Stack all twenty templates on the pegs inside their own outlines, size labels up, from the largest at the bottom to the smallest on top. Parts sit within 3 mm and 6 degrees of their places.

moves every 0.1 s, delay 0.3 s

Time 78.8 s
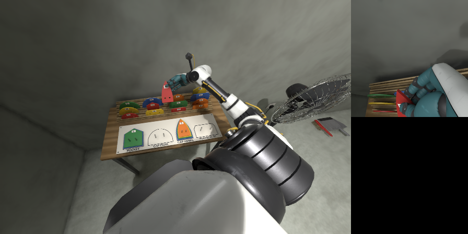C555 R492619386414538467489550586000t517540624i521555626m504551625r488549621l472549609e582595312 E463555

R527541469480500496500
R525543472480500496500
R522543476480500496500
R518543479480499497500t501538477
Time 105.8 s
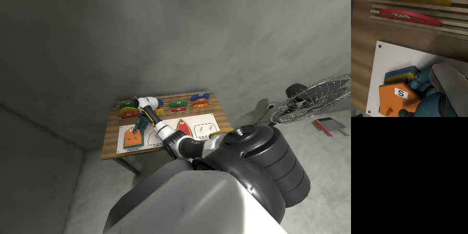C555 R434668342455539420481584551019t515530624i521565626m505564624r489561620l472566609e502617299 E463555

R507466513515504506500i500501500m500492499r500493500
R510462511517505507500r500493499
R514461514518505507500
R519464521518506507500m500499500
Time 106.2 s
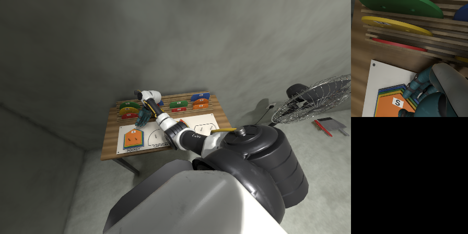C555 R437665354452543423480579557021t515530624i521562625m504571626r487571622l472566609e504614305 E463555

R523467528518506508500m500499500
R527471533518506508500
R530475537518506508500
R532481539518507508500
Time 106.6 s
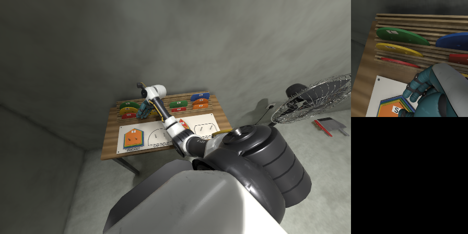C555 R443649364441556442478558578018t515530624i521563625m504564625r487564621l472566609e516621301 E463555

R532487541518507508500
R532494539518507508500
R530500536518506507500
R527507529518506507500
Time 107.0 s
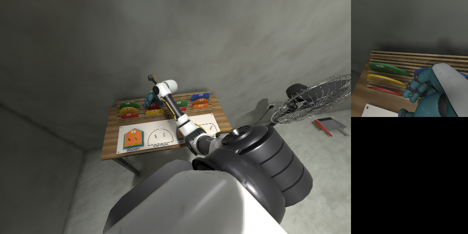C555 R455641380430561462480534592018t515530624i521563625m504563625r487564621l472566609e531621304 E463555

R523512523518507507500
R515518515515506507500
R504520507511505505500
R495520502507503503500
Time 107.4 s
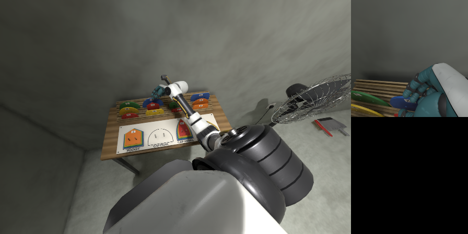C555 R466642395422560484486509599018t515530624i521563625m504563625r487564621l472566609e542621304 E463555

R489519498
R487515497
R489511497
R493506497
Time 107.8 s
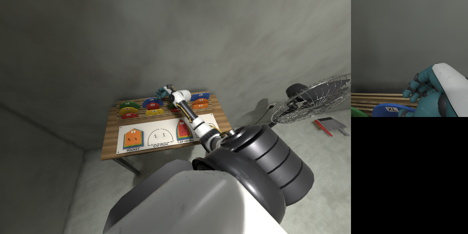C555 R468650399418557496491494599018t515530624i521563625m504563625r487564621l472566609e540623301 E463555

R497501498
hold
R499498499
hold
